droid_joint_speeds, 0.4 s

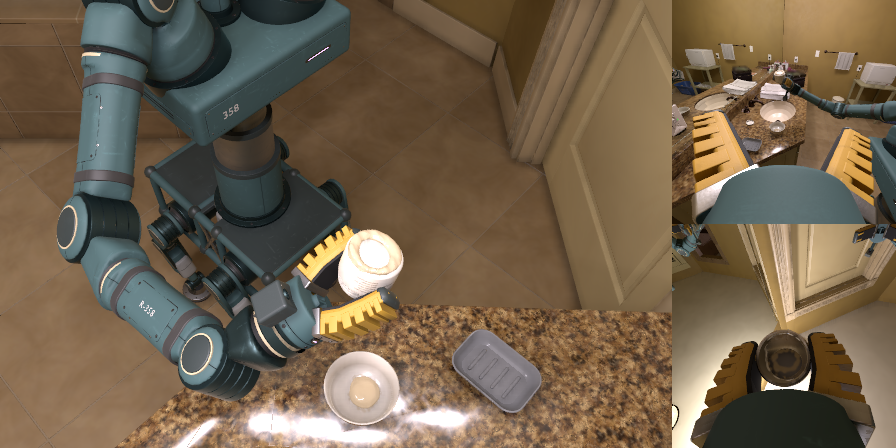R joints 61 107 116 78 160 -55 96, 653 -304 370, 38 75 54, -89 46 -1, 49. L joints 21 19 3 100 65 83 51, 540 195 471, 18 -98 -7, -98 -18 -11, 87. Torso joints 216. Camera 834 -550 890, -39 42 -82, 72 70 2

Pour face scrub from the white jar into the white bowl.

[-0.03, 0.47, 0.22, -0.16, -0.43, -0.39, -0.06, 0.55, 0.00, -0.01, 0.00, 0.00, 0.00, 0.00, 0.00, 0.00, -0.001]
